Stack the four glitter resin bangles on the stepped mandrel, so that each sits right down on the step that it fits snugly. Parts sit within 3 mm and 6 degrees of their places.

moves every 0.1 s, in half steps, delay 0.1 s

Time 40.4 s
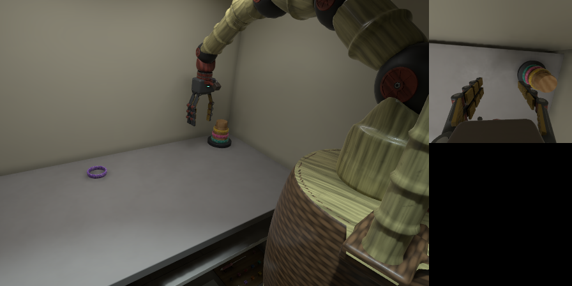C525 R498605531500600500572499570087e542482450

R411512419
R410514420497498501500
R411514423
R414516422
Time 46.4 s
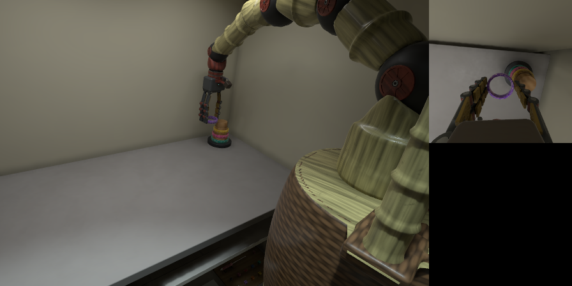C525 R513603544500600500571501570066e549487455

R561496546
R538496527
R522494514
R510496502
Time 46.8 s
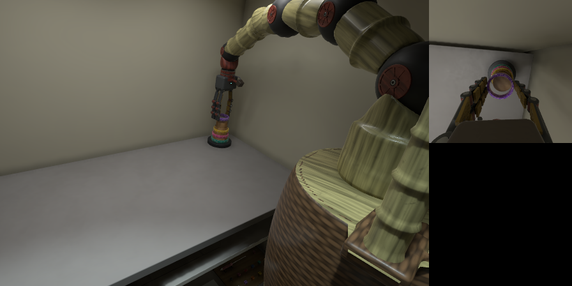C525 R524603554500600500571501570066e556494460

R504496500
hold
hold
hold
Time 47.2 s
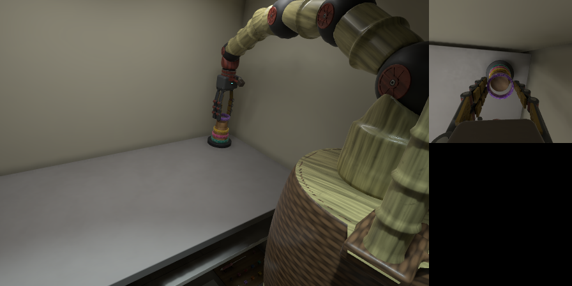C525 R525603555500600500571500570066e557495461

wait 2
R501498494
R499502493
R497510492
R497516492
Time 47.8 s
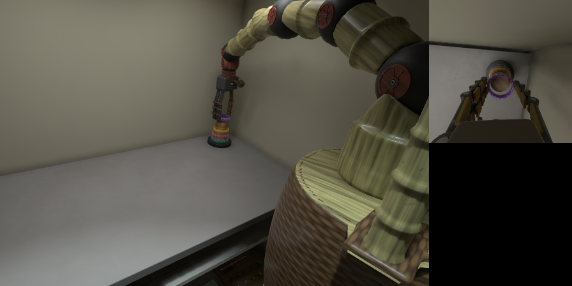C525 R525604554500600500571500570066e557495461

R501522494
R502524496
R502524496
R501522494
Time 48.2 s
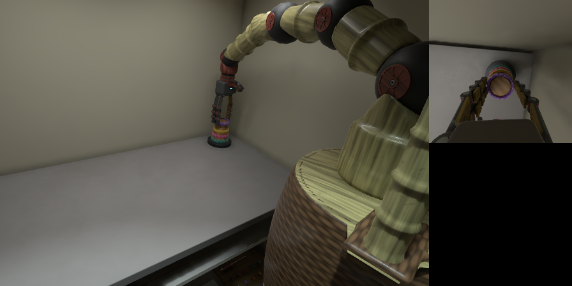C525 R525610554500600500571500570066e556498461

R500512496
R500506496
hold
hold
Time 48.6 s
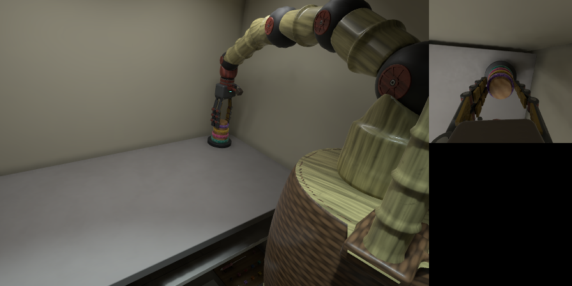C525 R524613554500600500571500570066e556501462

R501500494500500500510
R501500494500500500505
hold
hold
hold
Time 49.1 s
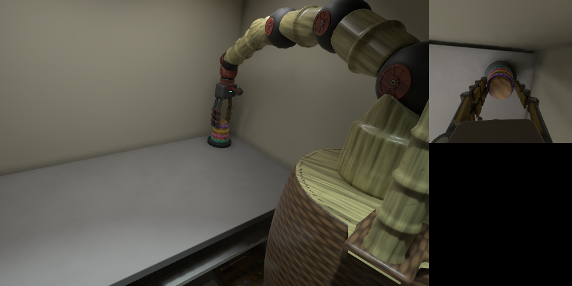C525 R524613554500600500571500570066e556502462

hold
R502490496502500501516
R502474494
R502454494
